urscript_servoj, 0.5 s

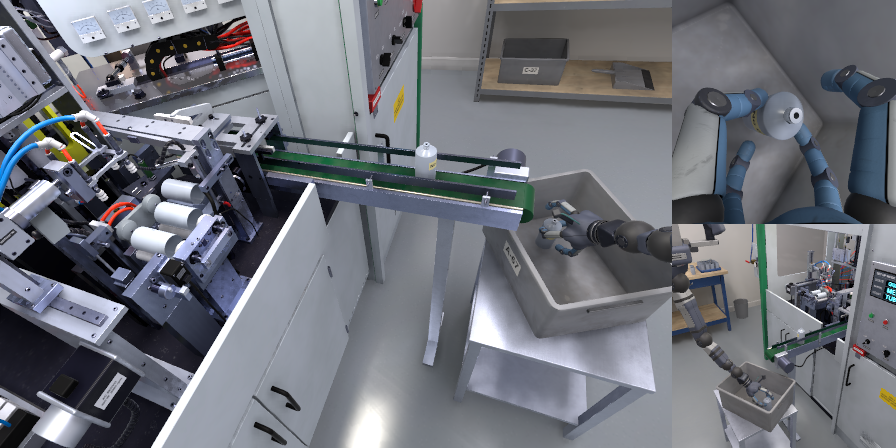R joints 53 9 45 0 -5 90, 277 -373 641, 44 -60 -67, -80 -60 0, 39, tips 0 -33 148, 57 0 146, 0 23 147, -62 0 146. Torso joints 398. Base. Camera 491 434 1504, 35 -57 -74, -92 -36 -15
servoj([0.9299, 0.1527, 0.7770, 0.0015, -0.0939, 1.5720])
rq_move(188)
set_thumb([0.000, -0.033, 0.148])
set_index([0.057, 0.000, 0.146])
set_middle([0.000, 0.023, 0.147])
set_ring([-0.062, 0.000, 0.146])
set_torso([0.398])
set_base([0.000, 0.000, 0.0000])

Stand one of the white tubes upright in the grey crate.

servoj([0.9316, 0.1655, 0.7394, 0.0003, -0.0707, 1.5710])
rq_move(179)
set_thumb([0.000, -0.048, 0.147])
set_middle([0.001, 0.030, 0.146])
set_ring([-0.065, 0.000, 0.146])
